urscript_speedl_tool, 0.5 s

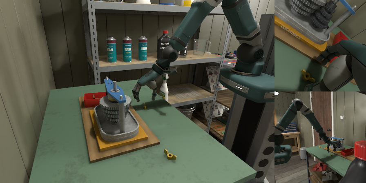R 44 336 730, 0 100 0, -99 0 -17, 61, tips 15 9 124, 24 85 126, 6 84 125. Camera 1176, 0 38 92, 100 -1 0

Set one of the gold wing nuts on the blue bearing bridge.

speedl(in_tool([0.000, 0.000, 0.017, 0.00, 0.00, 0.00]), a=5)
rq_move(94)
set_thumb([0.000, 0.000, 0.000])
set_index([0.000, 0.000, 0.000])
set_middle([0.000, 0.000, 0.000])
